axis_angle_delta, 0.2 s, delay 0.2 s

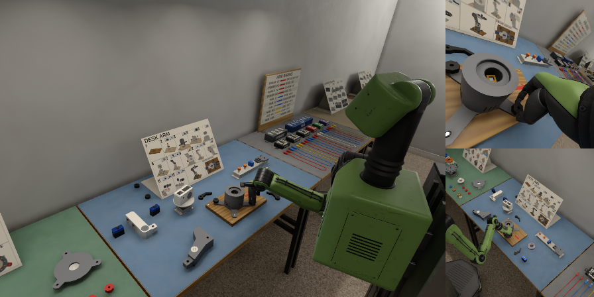R 425 -395 42, 0 0 -100, 44 -90 0, 8, tips 5 31 124, 20 61 126, 6 45 70, -10 42 62. Base. Camera 156 584 826, 36 -81 -46, -90 -43 6

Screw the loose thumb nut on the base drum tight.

position: -0.1 0.0 0.1; rotation: -0.01 0.47 -0.88 0.3; gripper: 0.2; thumb: 1.1 0.0 -0.1; index: -0.5 0.0 -0.2; middle: 0.0 0.0 -0.1; ring: 0.0 0.0 0.0
base: 0.0 0.0 0.0
